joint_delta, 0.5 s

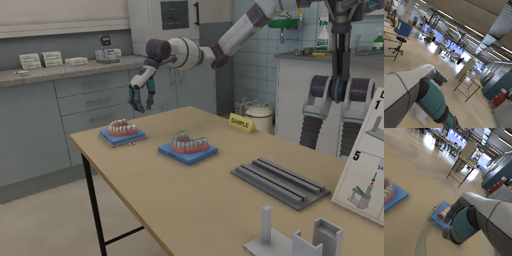R joints 13 50 10 104 44 -68 14, 607 -568 114, 0 1 -100, 99 -14 -1, 14, tips 22 41 153, 30 75 155, 5 75 155. L joints 40 33 0 124 45 -66 77, 714 221 464, 43 -81 -40, -89 -45 -5, 119, tips 21 13 152, 30 -130 154, 6 -130 154. Torso joints 526. Camera 1411 376 449, -71 -61 -34, -64 77 -6

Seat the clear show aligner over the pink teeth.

R614427458445248365782486t500511496i500493498m500496499 L500500500500500500500500
